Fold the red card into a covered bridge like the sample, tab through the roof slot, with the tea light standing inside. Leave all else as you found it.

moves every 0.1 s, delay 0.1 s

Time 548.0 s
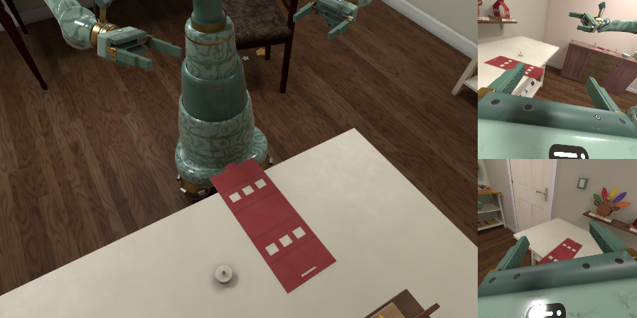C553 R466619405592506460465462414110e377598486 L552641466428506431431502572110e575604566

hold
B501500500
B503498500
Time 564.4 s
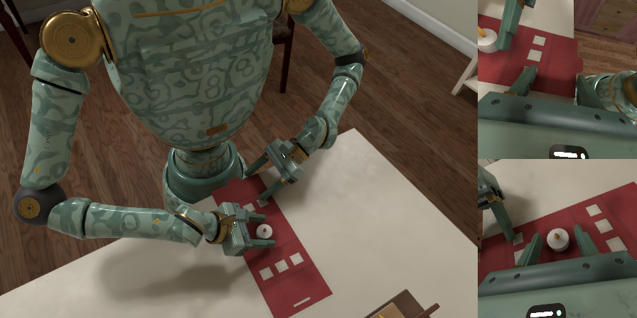C553 R522698343579557522527500404058e407654337 L512700375425556464457500590072e585662461

R489494492500494500540
R482490485500491500540
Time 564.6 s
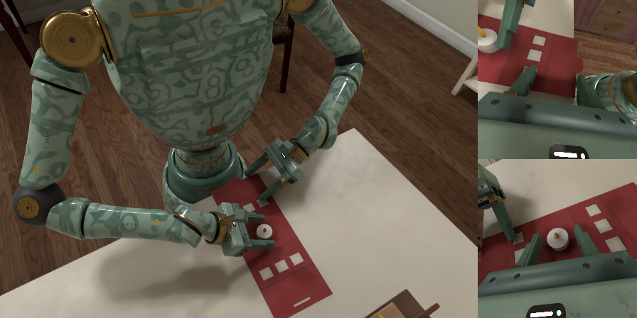C553 R520697342579556525530500405061e406651336 L512700375425556464457500590072e585662461

R480488479500489500524
R490490472500491500500
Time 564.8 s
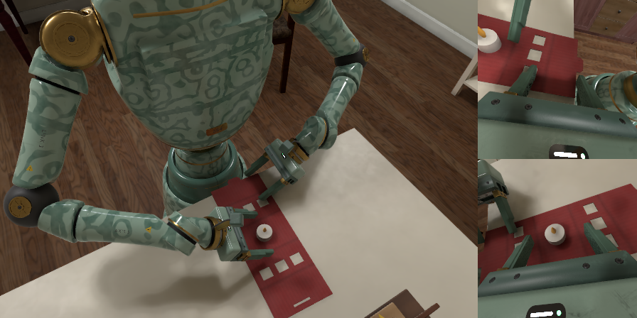C553 R516695338577557530536500407100e404648334 L512700375425556464457500590072e585662461

R503496466500494500500
R514500461
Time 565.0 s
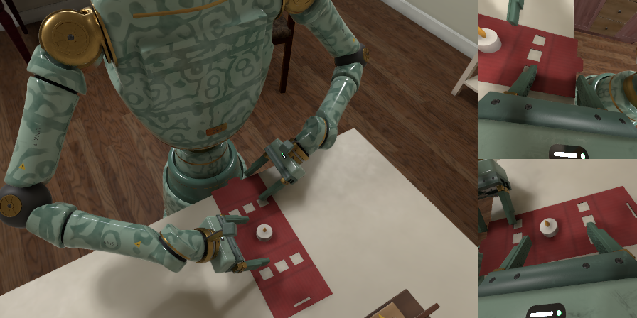C553 R514693334575557534541500409100e404647332 L512700375425556464456500590072e585662461

R520503459500499500500
R522504459
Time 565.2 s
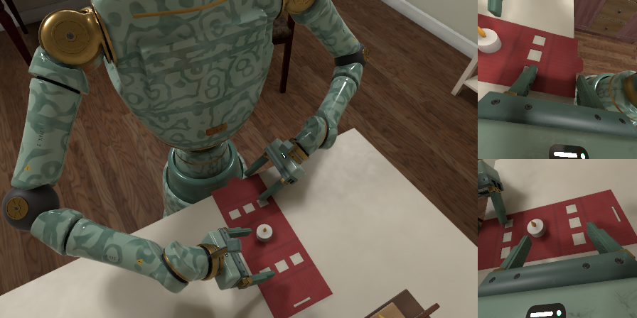C553 R517693326574556536543500410100e410647331 L512700375425556464456500590072e585662461

R521504461
R516503469
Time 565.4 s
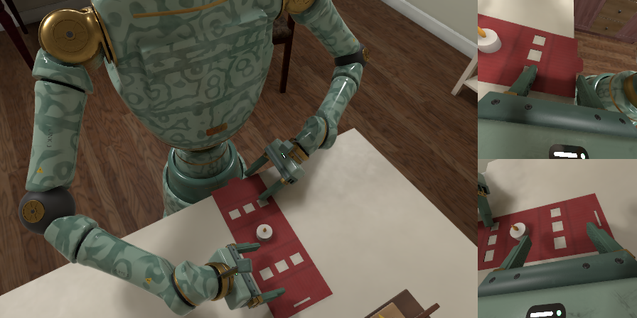C553 R523694315574556536544500410100e423646328 L512700375425556464456500590072e585662461

R510503479
R505502490
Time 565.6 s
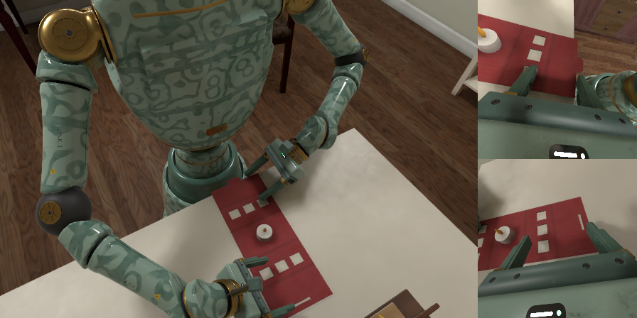C553 R526695309574556536544500410100e428645328 L512700375425556464457500590072e585662461

hold
hold
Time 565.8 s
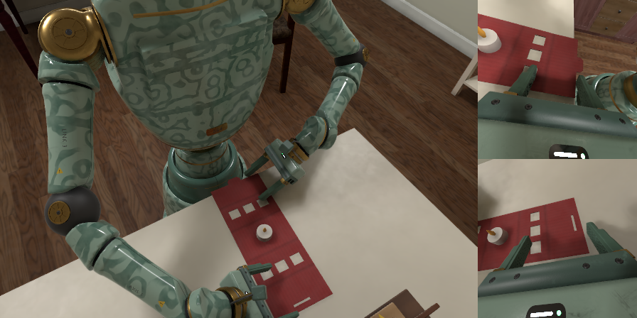C553 R527695307574556536544500410100e429645328 L512700375425556464457500590072e585662461

hold
R499505498
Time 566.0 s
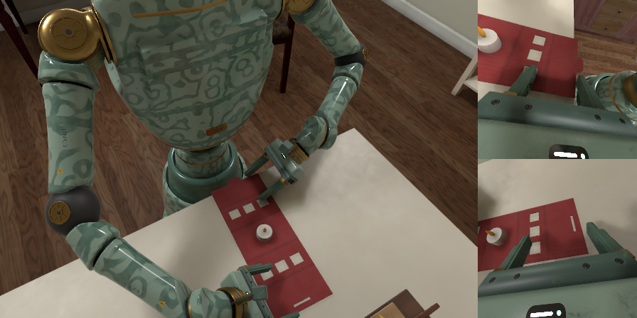C553 R527695307574556536544499410100e429645328 L512700375425556464457500590072e585662461

R499510497500501501500
R499511498
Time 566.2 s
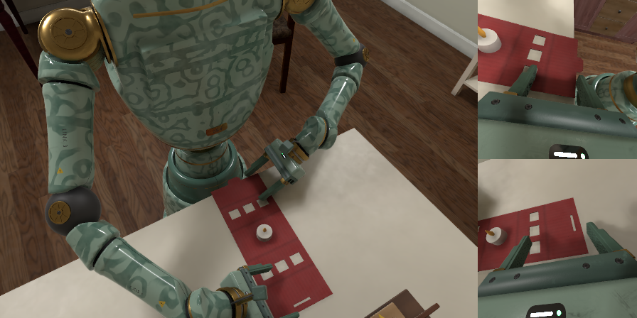C553 R527696307574557536544499410100e429645328 L512700375425556464457500590072e585662461

R499510499499500501500
R499508499
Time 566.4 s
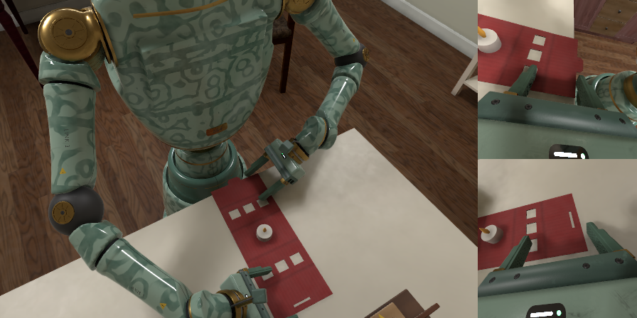C553 R527698307574557535543500410100e430646328 L512700375425556464457500590072e585662461

R500506499
hold
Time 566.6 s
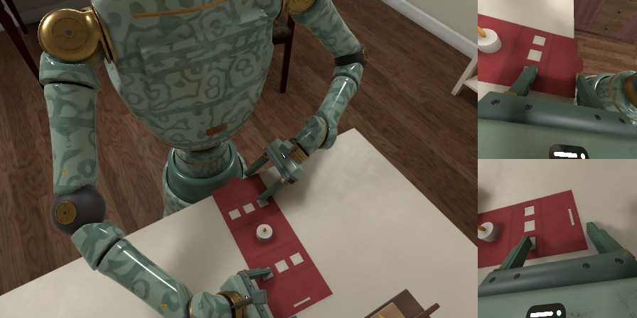C553 R527700306574558535543499410100e431647329 L512700375425556464457500590072e585662461

hold
R500504499500500500485
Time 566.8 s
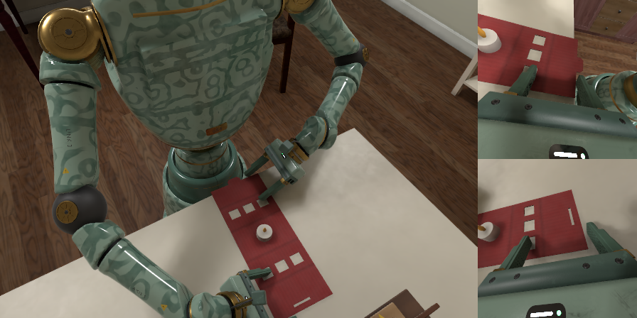C553 R527700306574557535543500410100e431647329 L512700375425556464456501590072e585662461

hold
R500504500
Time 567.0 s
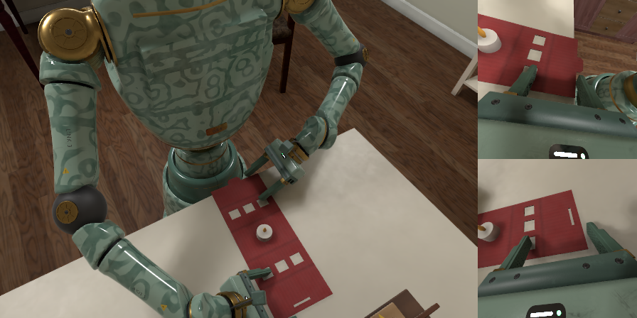C553 R527700306574557535543500410089e431647329 L512700375425556464456501590072e585662461

hold
L500503500501500500510
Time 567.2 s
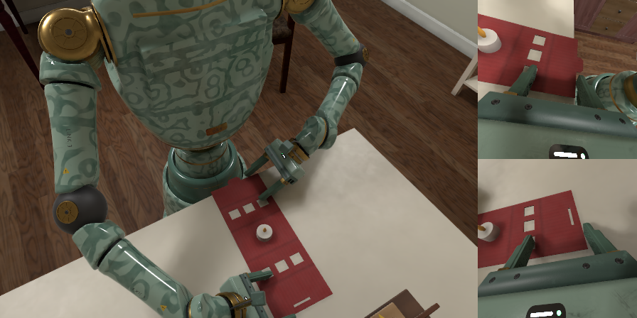C553 R527700306574557535543500410089e431647329 L512700375425556464456501590072e585662461

R500504500499500501494 L501502498
L503501493502500499500
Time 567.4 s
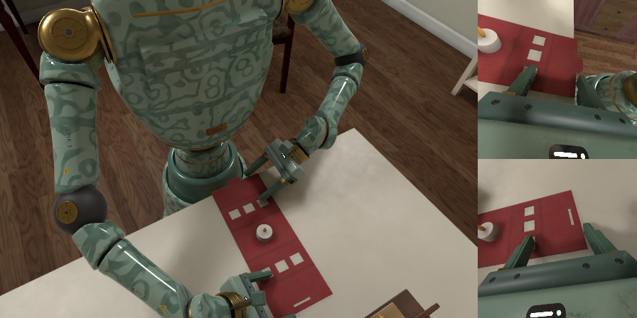C553 R527700306574557535543500410089e431647329 L512700376425556464457500590081e585662461

L503495492
L502488494
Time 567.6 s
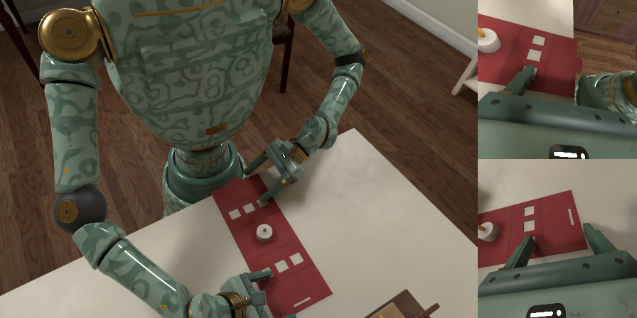C553 R527700306574557535543500410089e431647329 L513700374426557465457500590083e585662459

L503480493500500500492
L505477490
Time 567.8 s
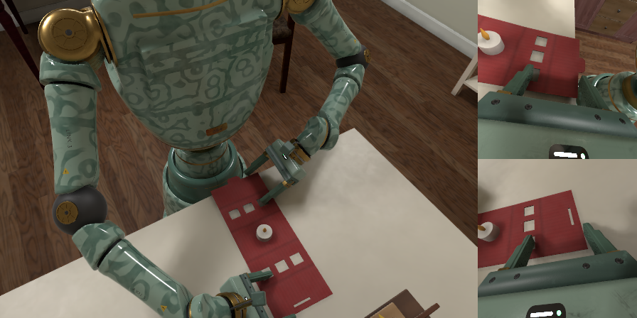C553 R527700306574557535543500410089e431647329 L513697374425557466457498590083e586661457

L507479484
L509483480
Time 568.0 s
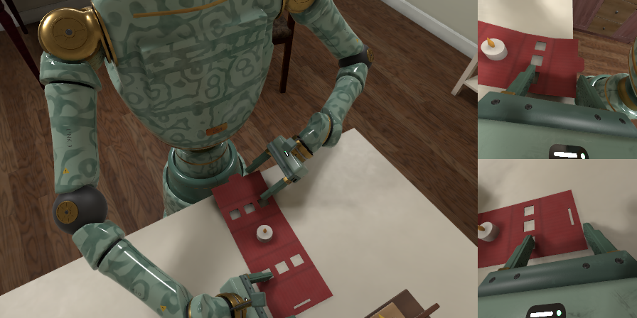C553 R527700305574557534542499409089e431647329 L513692372425557467458498591076e588660455

L509490479
L509498483
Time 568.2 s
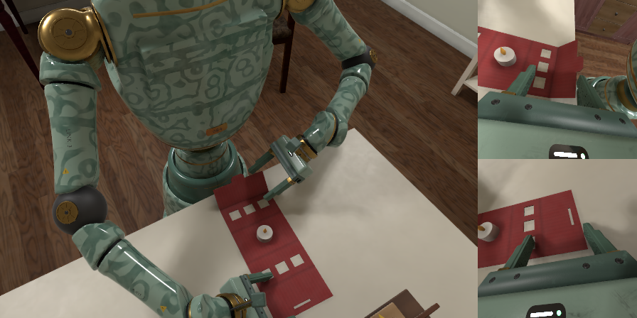C553 R527700305574557535543500410089e431646329 L515689369425557467458498591076e588660453

L505508497
L502515512498499500462
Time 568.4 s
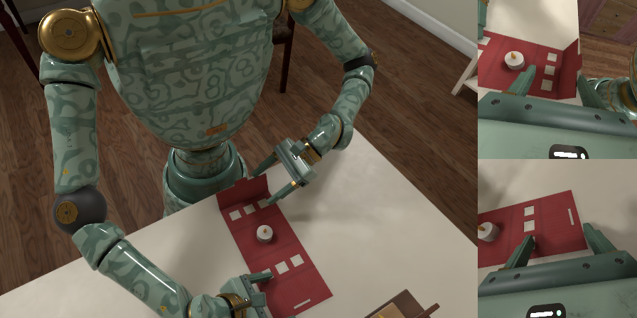C553 R527700305574557535542500409089e431647329 L517689365425557466458498591075e588660451

L503518519
L506517517500500499460e498500520
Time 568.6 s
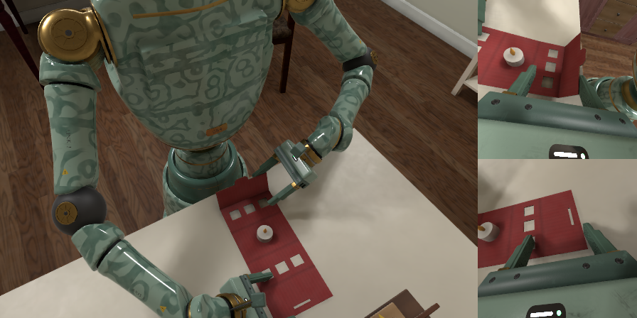C553 R527700305575557535542500409089e431647329 L517692368425556466457499590060e588660453

L503514510500500499473e497502512
L500509504
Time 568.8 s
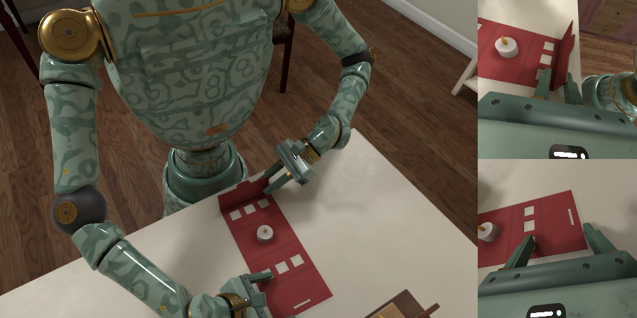C553 R527700305575557534542500409089e431647329 L518696372425557465457499590011e587660459

L499505501
hold
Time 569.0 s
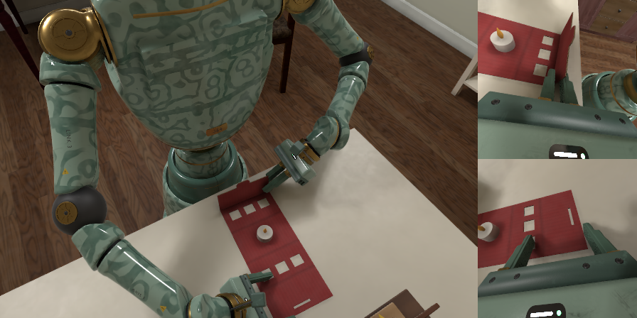C553 R527700305574557535542500409089e431647329 L518698373426557465457499590011e587660459

hold
L500499500500500500489
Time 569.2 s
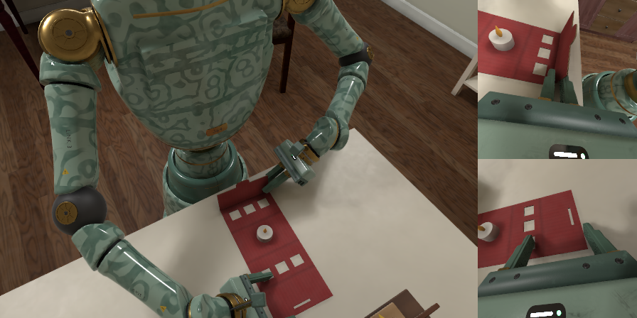C553 R527700305574557535543500409089e431647329 L518698373426557465457499590011e587660459

hold
hold
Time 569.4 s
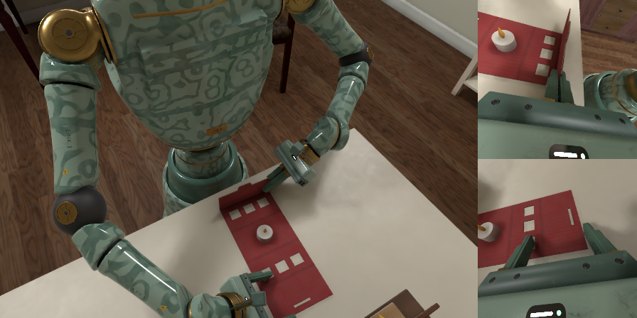C553 R527700306574557535543500410089e431647329 L518698372426557464457500590001e587660459

hold
R499503503499500501510
R497501505
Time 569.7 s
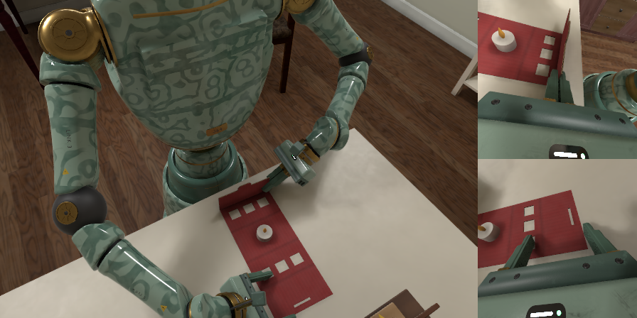C553 R527700306574557535543500410089e431647329 L518698372426557464457500590001e587660459

R497494506
R497484507 L499500501
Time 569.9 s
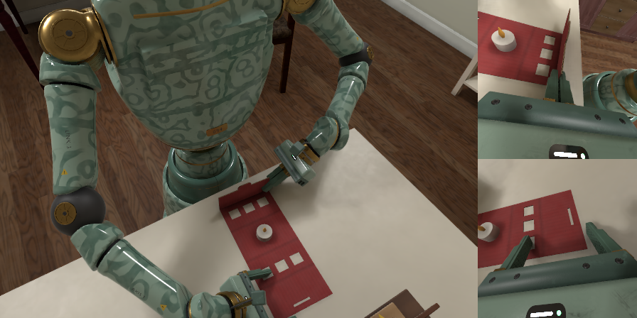C553 R526700307574558535543500410099e429647328 L518698373426557465457500590001e587660459

R497475508
R495472511500500500492
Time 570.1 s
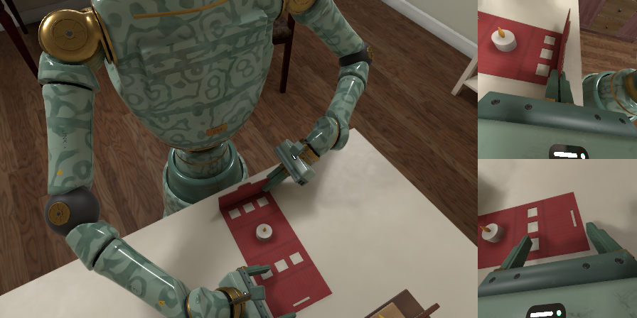C553 R526695308574558535543499410099e425645327 L518698373426557465457500590001e587660459

R493472515
R490477520
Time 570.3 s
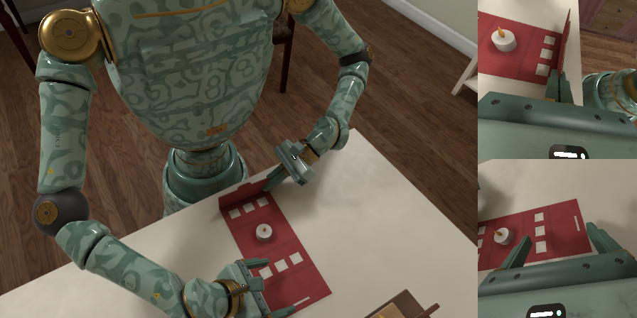C553 R524689311574558534543499410091e420643326 L518698373426557465457500590001e587660459

R490486522
R490496520
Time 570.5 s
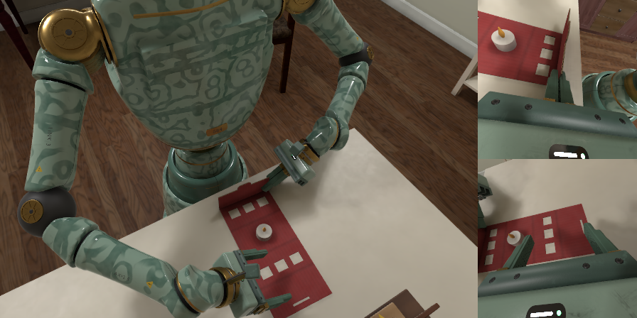C553 R522685316574558534543499410091e415642326 L518698373426557465457500590001e587660459

R494509504
R498520487500500500460
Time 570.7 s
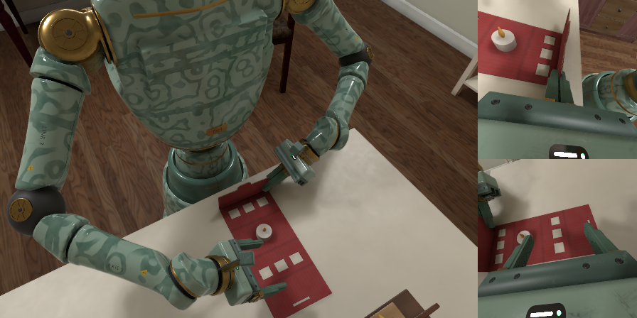C553 R520685319574558535543499410091e413642327 L518698373426557465457500590001e587660459

R499527480500500500460
R497528481500500500460
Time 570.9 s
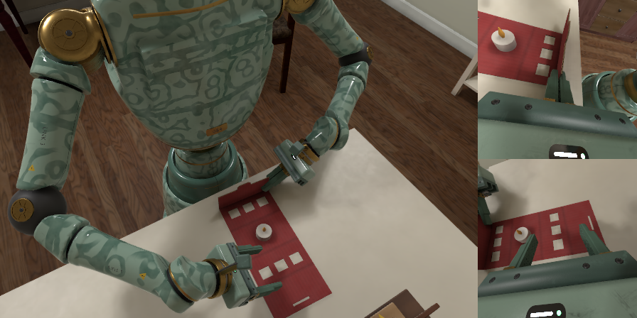C553 R520690315574558534543499410051e417644328 L518698373426557465457500590001e587660459

R498520487500500500460
R501510495500500500477
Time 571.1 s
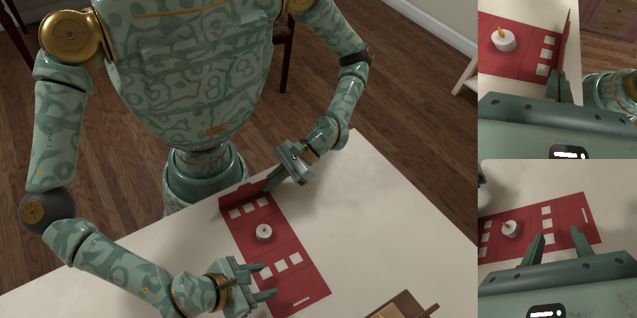C553 R520696311574558535543500410018e419646328 L518698373426557465457500590001e587660459

R501504499
hold
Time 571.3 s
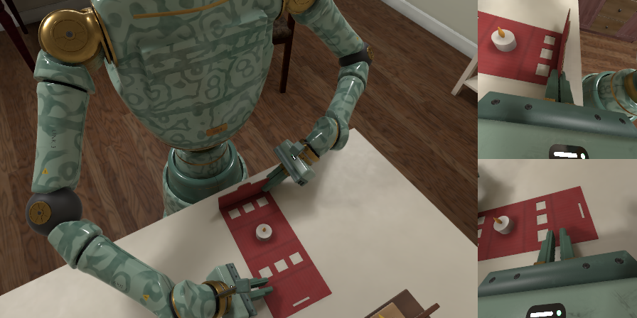C553 R520697311574558535543500410010e420646329 L518698373426557465457500590001e587660459

hold
R500500501500500500490
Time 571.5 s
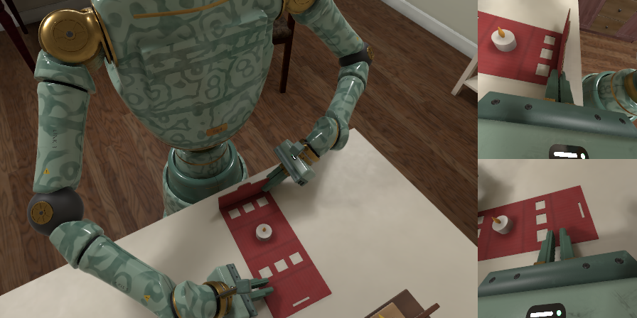C553 R520698310574558535543499410010e420646329 L518698373426557465457500590001e587660459

hold
hold
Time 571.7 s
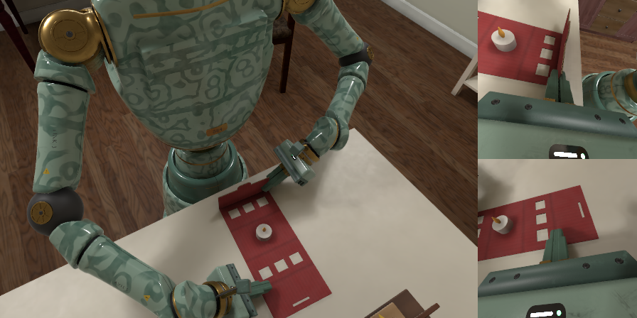C553 R520698311574558535543500410000e420647329 L518698373426557465457500590001e587660459

R500499500
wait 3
R501500499500500500540
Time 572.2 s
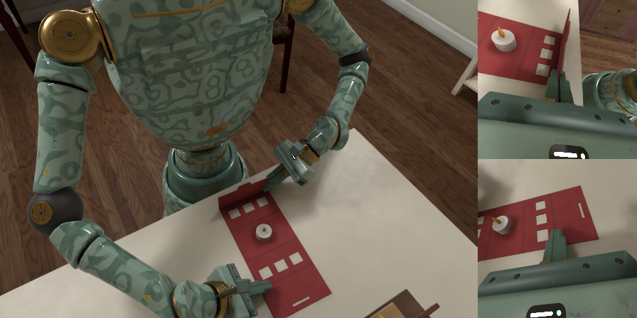C553 R520698311574558535543500410000e420646329 L518698373426557465457500590001e587660459

R503500498500500500540
R505499497500500500540
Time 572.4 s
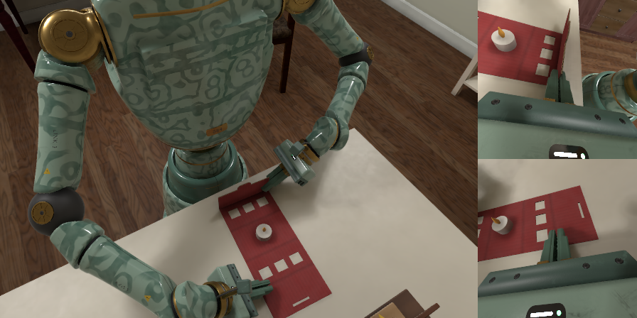C553 R520698310574558535543500410018e421646329 L518698373426557465457500590001e587660459

R507499496500500500540
R509499495500500500540
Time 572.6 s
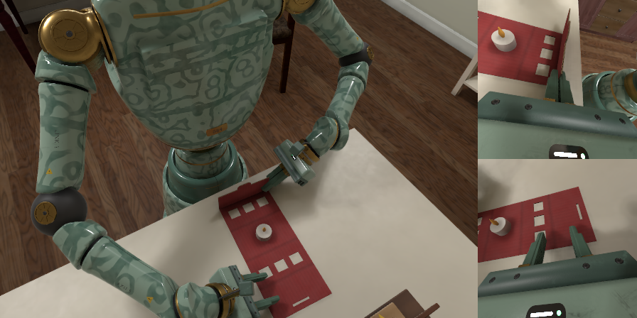C553 R522698309574558535543500410072e423646328 L518698373426557465457500590001e587660459

R509500495500500500527
R508501496
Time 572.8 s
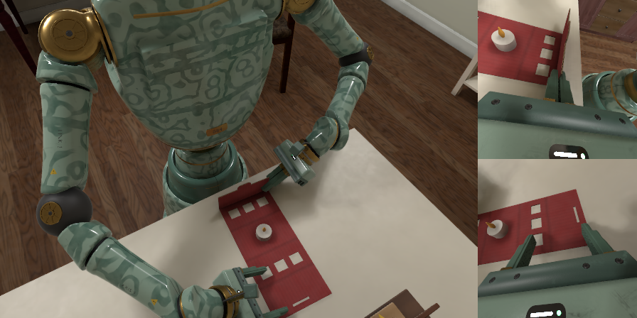C553 R524698308574557535543500410099e426646328 L518698373426557465457500590001e587660459

R507502496
R505504498
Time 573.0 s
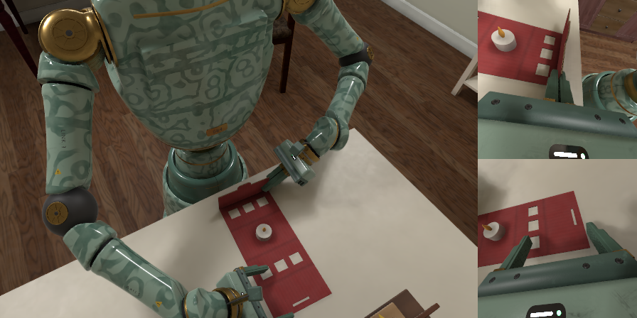C553 R526698307574557535543500410099e428646328 L518698373426557465457500590001e587660459

R502506499
R500506500
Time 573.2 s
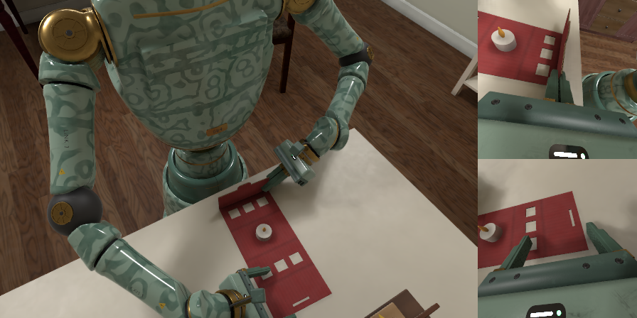C553 R526699307574558535543500410099e429646328 L518698373426557465457500590001e587660459

R500504500500501500492
R499503501
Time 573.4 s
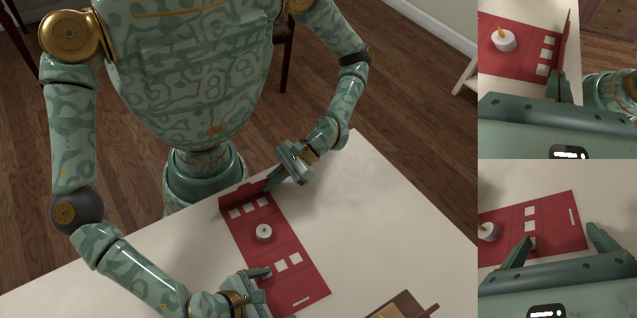C553 R526700307574557535543500410099e430647329 L518698373426557465457500590001e587660459

R499503502
R498503504
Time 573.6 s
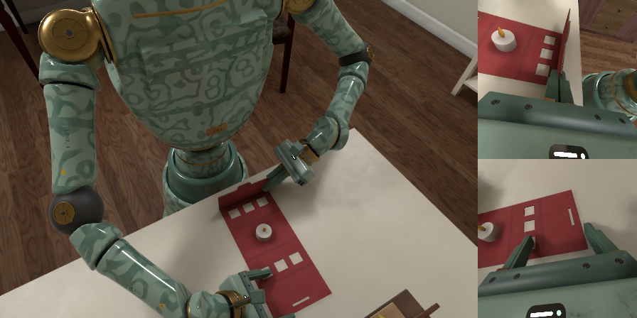C553 R526700307574557535543500410091e430647329 L518698373426557465457500590001e587660459

R498501506
R497494507
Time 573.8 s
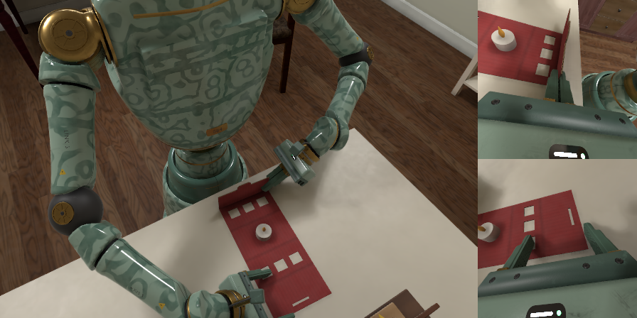C553 R526700307575557534542500409091e429647329 L518698373425557465457499590001e587660459

R497484508
R497475511
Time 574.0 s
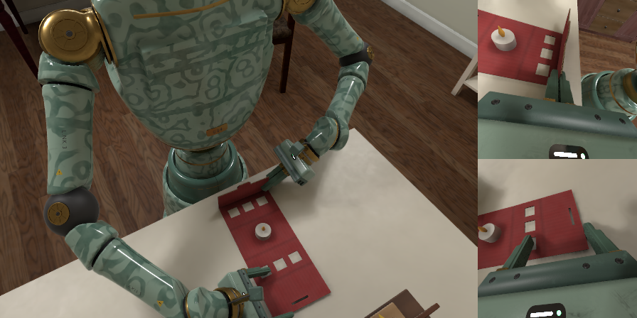C553 R525698308575558534542499409092e427647328 L518698373425557466458499591001e587660459

R495472515
R493473520501498500500
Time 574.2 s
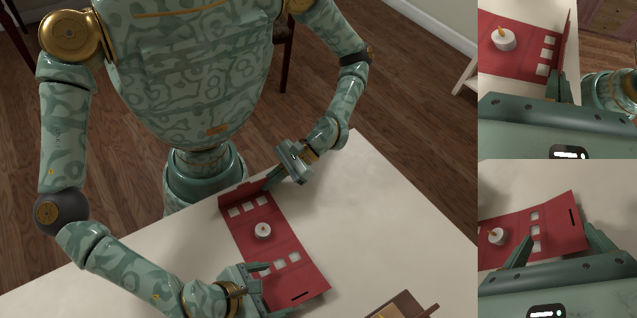C553 R525692309575558533541499409093e424645327 L517698374425557466458498591001e587660459

R491478525
R490486526
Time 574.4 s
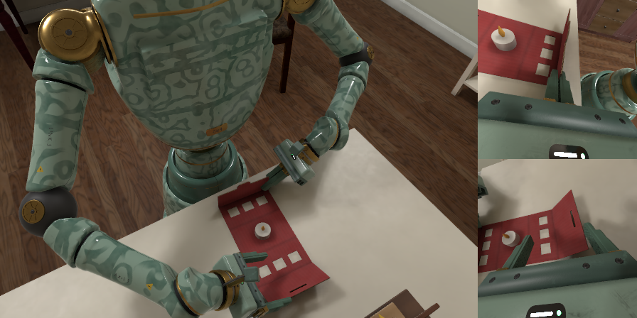C553 R523685314575558533542498409092e417642326 L518698373425557466458499591001e587660459

R490497523
R493511507
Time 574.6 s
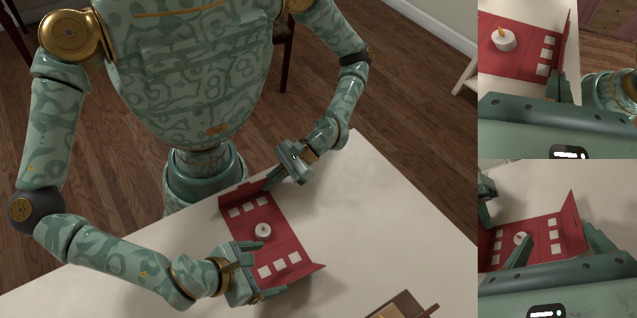C553 R520684319574558534542498409091e413642327 L518698373425557466458499591001e587660459

R497521489501499501460
R498526481501500500460
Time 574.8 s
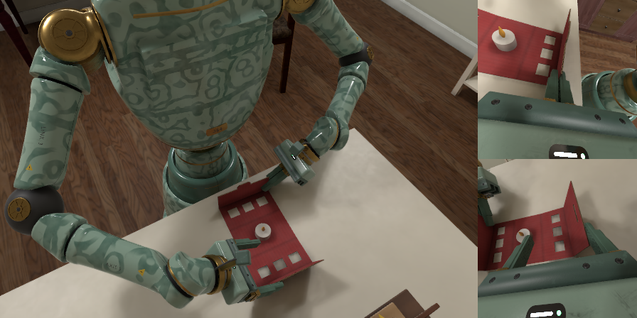C553 R520689317574558534543499410074e415643327 L518698373425557466458499591001e587660459

R496527482501500500460
R497521488500500500460
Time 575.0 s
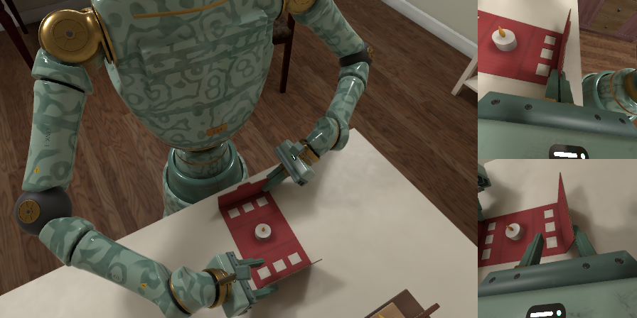C553 R519694312574557535543500410034e417645328 L518698373425557465458499591001e587660459

R500512495500500500476
hold
